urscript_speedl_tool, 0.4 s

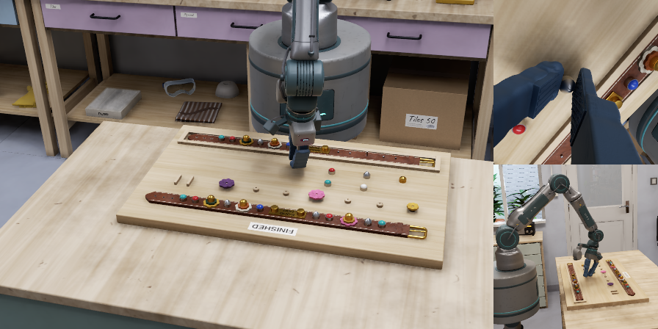R 88 837 1421, -4 94 33, -11 -33 94, 14. Camera 888, -2 51 86, 100 3 0

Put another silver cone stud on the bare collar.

speedl(in_tool([-0.102, 0.044, -0.041, 0.00, -0.09, 0.27]), a=5)
rq_move(218)
